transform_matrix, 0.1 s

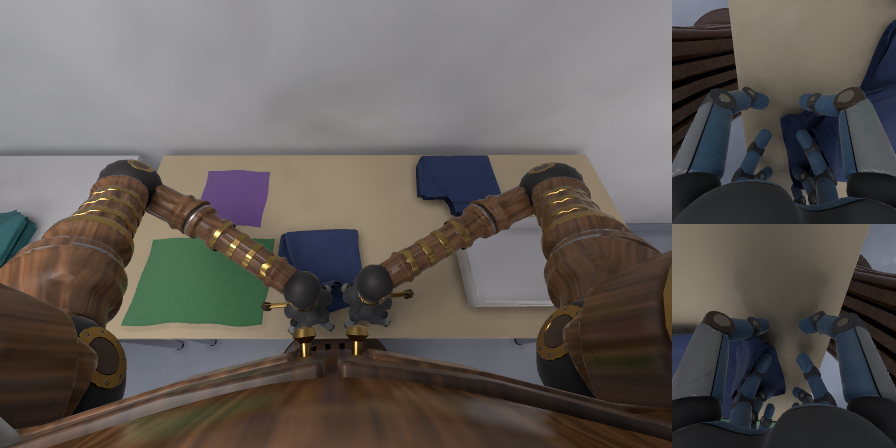R 259 -92 836, 0 0 -100, -74 67 0, 65, tips 0 -42 179, 42 0 179, 0 42 179, -43 0 179. L 252 68 832, 1 0 -100, 66 75 1, 65, tips 0 43 179, 43 0 179, 0 -42 179, -43 0 179. Base. Camera 100 -2 1705, 47 -1 -88, -3 -100 0
right matrix: -0.668 -0.744 -0.001 0.259 -0.744 0.668 0.001 -0.092 0.000 0.001 -1.000 0.836; gripper: 0.065; thumb: 0.000 -0.042 0.179; index: 0.042 0.000 0.179; middle: 0.000 0.042 0.179; ring: -0.043 0.000 0.179
left matrix: -0.748 0.663 0.007 0.252 0.663 0.748 0.003 0.068 -0.004 0.007 -1.000 0.832; gripper: 0.065; thumb: 0.000 0.043 0.179; index: 0.043 0.000 0.179; middle: 0.000 -0.042 0.179; ring: -0.043 0.000 0.179
base: 0.000 0.000 0.000

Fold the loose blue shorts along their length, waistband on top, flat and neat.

right matrix: -0.668 -0.744 -0.010 0.256 -0.744 0.668 0.000 -0.092 0.007 0.008 -1.000 0.835; gripper: 0.066; index: 0.041 0.000 0.179; ring: -0.042 0.000 0.179
left matrix: -0.748 0.663 0.000 0.249 0.663 0.748 0.003 0.067 0.002 0.002 -1.000 0.831; index: 0.042 0.000 0.179
